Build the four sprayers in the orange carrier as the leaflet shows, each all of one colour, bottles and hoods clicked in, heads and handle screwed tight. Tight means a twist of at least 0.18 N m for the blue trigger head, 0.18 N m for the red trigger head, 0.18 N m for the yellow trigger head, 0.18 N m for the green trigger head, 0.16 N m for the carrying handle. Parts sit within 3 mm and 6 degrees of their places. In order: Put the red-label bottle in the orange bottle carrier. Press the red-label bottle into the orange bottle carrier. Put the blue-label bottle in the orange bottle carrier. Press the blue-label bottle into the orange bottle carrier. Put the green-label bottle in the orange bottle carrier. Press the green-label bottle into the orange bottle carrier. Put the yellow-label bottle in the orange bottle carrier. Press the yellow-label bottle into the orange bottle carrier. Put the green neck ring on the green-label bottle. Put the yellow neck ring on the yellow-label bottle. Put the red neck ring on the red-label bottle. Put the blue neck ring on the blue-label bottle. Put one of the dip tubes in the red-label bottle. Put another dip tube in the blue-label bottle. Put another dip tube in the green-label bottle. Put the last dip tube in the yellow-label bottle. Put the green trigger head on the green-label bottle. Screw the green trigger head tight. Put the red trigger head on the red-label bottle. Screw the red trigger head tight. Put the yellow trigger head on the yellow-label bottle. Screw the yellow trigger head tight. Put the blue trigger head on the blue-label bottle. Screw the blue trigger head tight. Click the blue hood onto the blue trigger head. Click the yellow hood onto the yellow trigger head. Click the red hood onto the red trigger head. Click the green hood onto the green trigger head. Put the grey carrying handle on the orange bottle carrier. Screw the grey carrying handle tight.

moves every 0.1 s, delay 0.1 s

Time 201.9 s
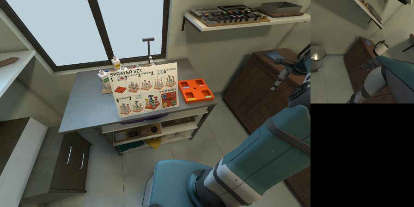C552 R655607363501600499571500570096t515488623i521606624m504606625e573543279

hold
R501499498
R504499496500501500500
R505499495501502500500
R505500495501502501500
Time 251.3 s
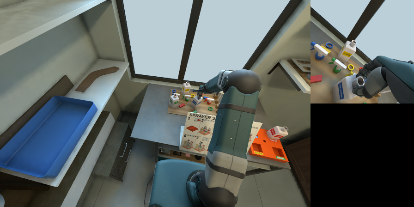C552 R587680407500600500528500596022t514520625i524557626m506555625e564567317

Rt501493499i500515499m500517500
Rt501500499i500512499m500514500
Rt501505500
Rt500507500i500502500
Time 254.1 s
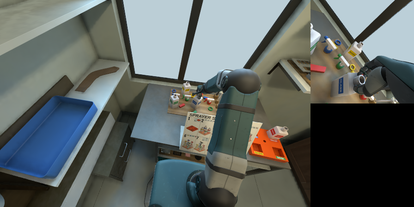C552 R586680406514599499509500600023t514526624i524564625m506562626e563566316

Rt501504499i500498499m500499499
Rt501507499m500500499
Ri499498500m500500499
R500500500500503502500t500505499i499498500m500498499
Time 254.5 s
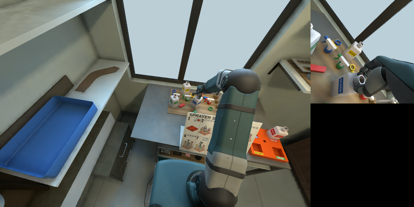C552 R586680405514599499509500600020t515527624i524564625m506561626e563566316

R501501500501508506500m500497499
R502501500501512508500
R503501500502513509500
R502501500502510507500t500502500i500499500m500499500
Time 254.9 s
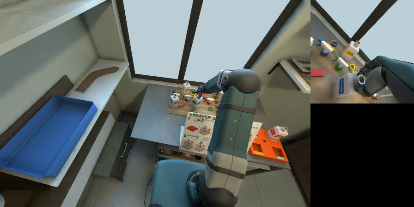C552 R586680406505600499521500598020t515527624i524563625m506561625e563566316

Rt501500500i500501500m500501500
R500500500500501501500t500498500i500502500m500503500
Rt500496500i500504500m500504500
Rt500493500i500508500m500510500
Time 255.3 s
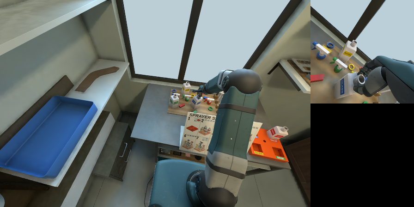C552 R586680406500600500528500596023t515526624i524565626m506563625e564566316

R500500500t500497500i500506500m500508500
hold
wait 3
R500500501
R499499502t500506500i500494500m500494500
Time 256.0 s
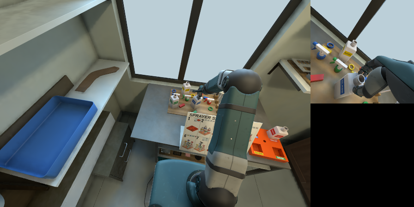C552 R586681406500600500528500596035t515522624i524572626m506572626e564566316

hold
Rt500505500i500494500m500494500
Rt500505500i500494500m500494500
Rt500504500i500494500m500494500
